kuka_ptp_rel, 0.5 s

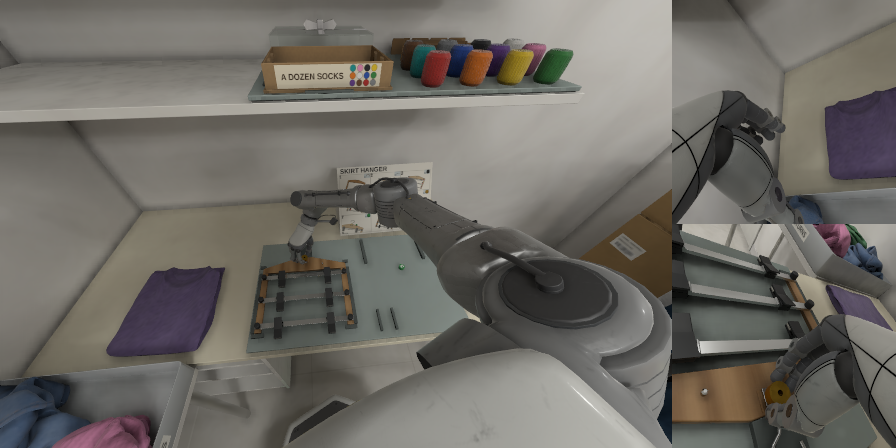R joints 60 34 -76 56 118 -66 -96, 646 -179 807, 0 0 -100, -40 92 0, 21, tips 15 31 135, 26 69 135, 7 68 136, -11 43 71. L joints 1 76 13 136 65 -82 42, 496 450 1171, 0 0 -100, -100 0 0, 104, tips 9 10 133, 25 -112 135, 6 -113 135, -11 -113 131. Torso joints 835. Base. Head -29 46. Camera 126 -37 1535, 61 -34 -72, -48 -88 0

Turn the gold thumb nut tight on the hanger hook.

R: PTP_REL {A1 -0.91, A2 9.01, A3 -6.70, A4 17.13, A5 -2.89, A6 24.83, A7 29.34}
R: GRIP(3.7)
R: SET_thumb({thumb_x 1.1, thumb_y 15.9, thumb_z -4.9})
R: SET_index({index_x -1.5, index_y -7.3, index_z -1.9})
R: SET_middle({middle_x 0.0, middle_y -7.8, middle_z -3.6})
R: SET_ring({ring_x -0.4, ring_y 0.4, ring_z -4.9})
L: PTP_REL {A1 -0.03, A2 -0.02, A3 -0.04, A4 0.05, A5 -0.07, A6 0.01, A7 0.04}
